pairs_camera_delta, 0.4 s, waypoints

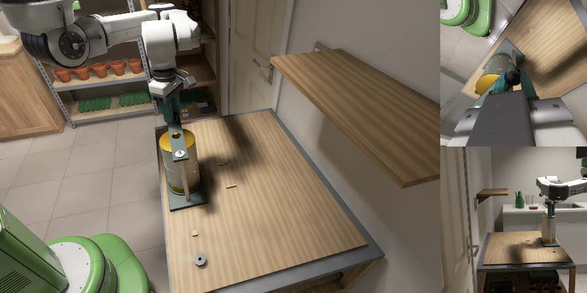R -145 -96 719, 2 74 67, 39 -62 68, 30. Base. Camera 658, -2 -74 -67

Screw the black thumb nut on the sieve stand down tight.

position x=+0 y=-1 z=+0 rotation rx=+0.5 ry=+21.1 rz=+19.2 grip=-30 | base forward=+0 left=+0 turn_left=+0.0
